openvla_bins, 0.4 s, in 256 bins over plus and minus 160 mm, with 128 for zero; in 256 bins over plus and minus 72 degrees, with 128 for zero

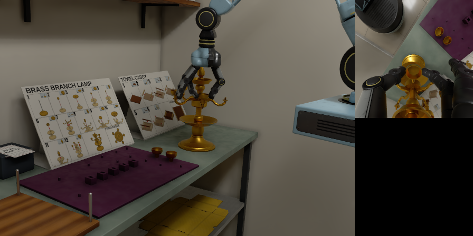R 101 -95 1449, -4 96 27, -100 -3 -7, 36, tips 0 -31 175, 30 95 177, 0 28 177, -30 95 176. Camera 476, 5 -97 -23

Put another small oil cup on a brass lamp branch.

128 127 128 128 128 128 64 128 117 131 128 128 128 128 146 134 128 128 128
